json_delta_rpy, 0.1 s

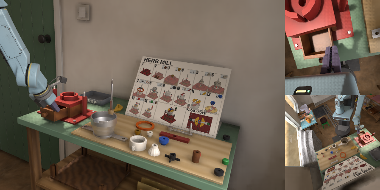R 422 396 64, 42 38 -83, 70 -71 3, 3. Base. Camera 482 -546 429, 29 91 -30, 96 -29 7

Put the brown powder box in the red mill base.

{"arm": {"position": {"x": 1.7, "y": 1.1, "z": 0.0}, "rotation": {"roll": -0.1, "pitch": -0.1, "yaw": 0.4}, "grip": 0.00}, "base": {"forward": 0.2, "left": -0.1, "turn_left": 0.0}}
